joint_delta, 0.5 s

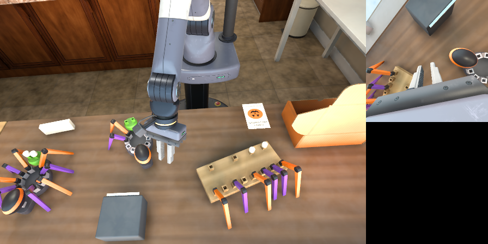R joints 15 41 88 0 29 14, 587 -145 124, 38 -10 -92, -47 -88 -9, 21. Torso joints 511. Base. Camera 876 -65 687, -59 -3 -80, 4 100 -7

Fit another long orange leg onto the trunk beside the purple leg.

R401574356601583169500 B500500500
